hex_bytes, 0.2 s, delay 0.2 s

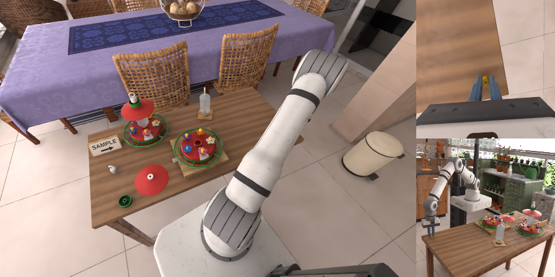R 438 715 614, 0 100 1, 97 0 26, 14. Base. Head -31 52. Camera 740, 0 79 62, 100 0 0

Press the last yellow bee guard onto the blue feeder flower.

7F45BD75F800800800FFF800800800800800
